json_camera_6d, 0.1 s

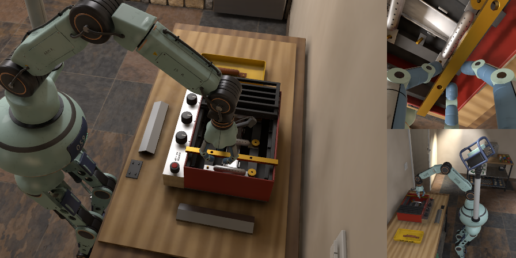R 75 77 1181, 0 63 77, -18 76 -62, 30, tips 0 -23 147, 20 11 147, -20 12 147. Base. Camera 1954, 0 -63 -77
{"arm": {"position": [0.075, 0.077, 1.181], "rotation": [0.983, 0.143, -0.116, -0.184, 0.761, -0.622], "gripper": 0.030, "thumb": [0.000, -0.023, 0.147], "index": [0.020, 0.011, 0.147], "middle": [-0.020, 0.012, 0.147]}, "base": [0.000, 0.000, 0.000]}

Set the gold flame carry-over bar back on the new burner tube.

{"arm": {"position": [0.075, 0.076, 1.181], "rotation": [0.983, 0.143, -0.116, -0.184, 0.761, -0.622], "gripper": 0.021, "thumb": [0.000, -0.017, 0.147], "index": [0.016, 0.009, 0.147], "middle": [-0.015, 0.009, 0.147]}, "base": [0.000, 0.000, 0.000]}
